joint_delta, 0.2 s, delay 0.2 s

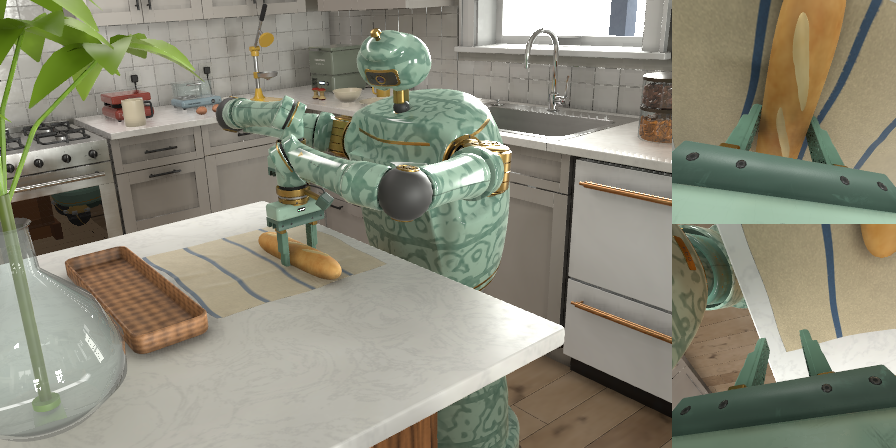R joints 120 44 -82 139 -106 114 -32, 335 -151 61, -1 0 -100, 100 1 -1, 40. L joints 110 24 -86 109 135 -115 35, 456 59 17, -1 -1 -100, 100 4 -1, 55. Torso joints 209. Base. Camera 1074 1154 514, -52 -79 -33, -83 56 -5

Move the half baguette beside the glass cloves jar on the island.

R498501498500498498499500 L529428510433540481511496 T501
